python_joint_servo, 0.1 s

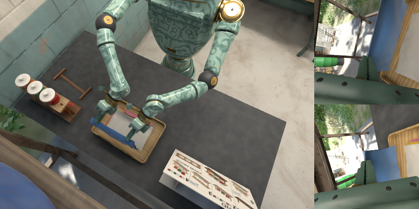R joints 100 3 -124 57 -150 67 -17, 739 -115 195, 79 -27 -55, -57 2 -82, 2. L joints 65 10 -50 63 41 -56 -41, 743 64 198, 79 -27 -55, -57 1 -82, 2. Torso joints 343. Base. Camera 835 287 1035, -33 -20 -92, -47 88 -2
right.servo_j([1.747, 0.055, -2.166, 0.992, -2.624, 1.172, -0.299])
right.gripper.move(0.002)
left.servo_j([1.140, 0.182, -0.872, 1.102, 0.723, -0.977, -0.713])
left.gripper.move(0.002)
torso.move(0.343)
base.move(0.000, 0.000, 0.000)

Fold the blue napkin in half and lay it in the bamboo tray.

right.servo_j([1.746, 0.055, -2.167, 0.991, -2.625, 1.174, -0.299])
right.gripper.move(0.000)
left.servo_j([1.140, 0.182, -0.872, 1.104, 0.720, -0.979, -0.711])
left.gripper.move(0.000)
